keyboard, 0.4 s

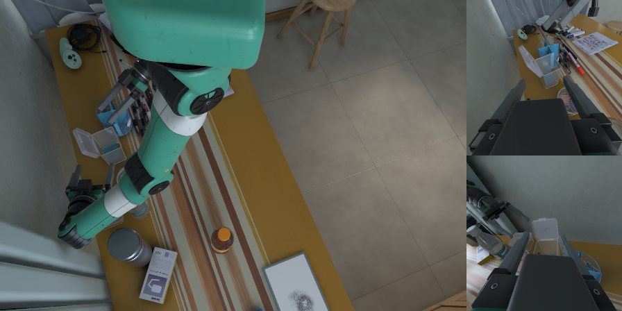R -294 964 501, -65 37 -66, -56 35 75, 63. L -316 1004 342, -8 55 83, 100 0 10, 80. Base. Camera 1179, 7 93 36, 100 -8 0

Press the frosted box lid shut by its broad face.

R> d3 r8 w5 k1 e1 z17
